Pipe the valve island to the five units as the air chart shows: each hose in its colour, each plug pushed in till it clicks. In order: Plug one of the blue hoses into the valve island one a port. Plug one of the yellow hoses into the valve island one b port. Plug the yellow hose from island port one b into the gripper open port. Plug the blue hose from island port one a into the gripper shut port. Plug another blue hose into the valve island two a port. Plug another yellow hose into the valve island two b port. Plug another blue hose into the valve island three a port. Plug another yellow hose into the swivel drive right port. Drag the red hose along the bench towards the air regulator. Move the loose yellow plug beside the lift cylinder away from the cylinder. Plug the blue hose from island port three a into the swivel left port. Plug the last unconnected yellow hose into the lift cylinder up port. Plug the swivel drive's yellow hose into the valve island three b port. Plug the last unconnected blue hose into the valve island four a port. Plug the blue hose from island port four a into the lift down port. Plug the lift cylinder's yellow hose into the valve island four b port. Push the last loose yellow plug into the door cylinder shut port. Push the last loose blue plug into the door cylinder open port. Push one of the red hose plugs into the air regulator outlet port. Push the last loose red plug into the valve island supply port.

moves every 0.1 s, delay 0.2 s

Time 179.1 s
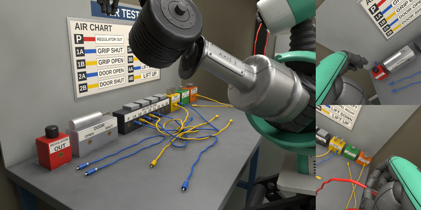C516 R630479562493599491422500563000t518538607i519553609m507545563r490543555l478542551e668493499 L476481413501600499583499445096t515512623i521394624m504394625r487393622l472396602e499497346

hold
hold
hold
hold
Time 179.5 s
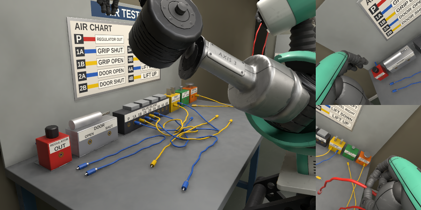C516 R630479562493599491422500563000t518538607i519553609m507545563r490543555l478542551e668493499 L476481413501600499583499445096t515512623i521394624m504394625r487393622l472396602e499497346

hold
hold
hold
R493502497500494500500
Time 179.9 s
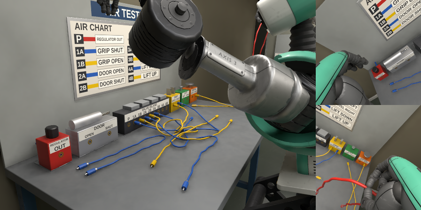C516 R630479562493599491422500563000t518538607i519553609m507545563r490543555l478542551e668493499 L476481413501600499583499445096t515512623i521394624m504394625r487393622l472396602e499497346

R486505495500488500500
R479508494500484500500
R476509494500482500500
R475510493500480500500
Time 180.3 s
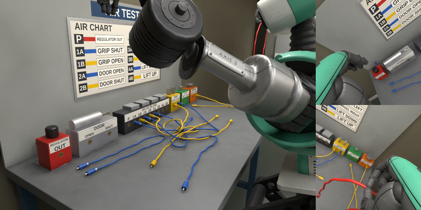C516 R628480561494599490417500556000t518538607i519553609m507545563r490543555l478542551e667494500 L476481413501600499583499445096t515512623i521394624m504394625r487393622l472396602e499497346

R476509492500480501500
R477508492501481501500
R477508492501481500500
R479508491503481500500
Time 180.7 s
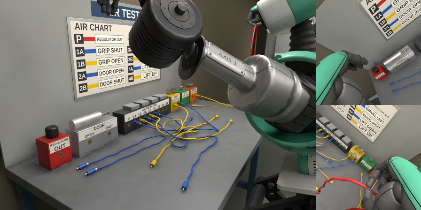C516 R618484558497599489405500532000t518538607i519553609m507545563r490543555l478542551e664495504 L476481413501600499583499445096t515512623i521394624m504394625r487393622l472396602e499497346

R481507491505481500500
R483506491506481500500
R484505491507482501500
R484505490507482502500
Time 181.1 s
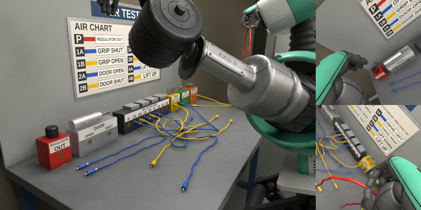C516 R609488555500600493400500505000t518538607i519553609m507545563r490543555l478542551e661496506 L476481413501600499583499445096t515512623i521394624m504394625r487393622l472396602e499497346

R484505490507482502500
R484505490507482502500
R484505491507482502500
R485505491507482503500
